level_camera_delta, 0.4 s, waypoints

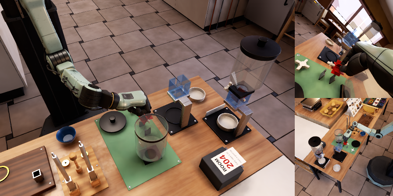R -12 747 617, 37 93 2, 87 -36 34, 0, tips 19 46 148, 22 62 150, 8 53 81, -14 49 73. Camera 878, 0 73 69, 100 0 0

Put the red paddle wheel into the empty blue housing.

R528412515501500499500t502513496i503486495m500501495r500502496
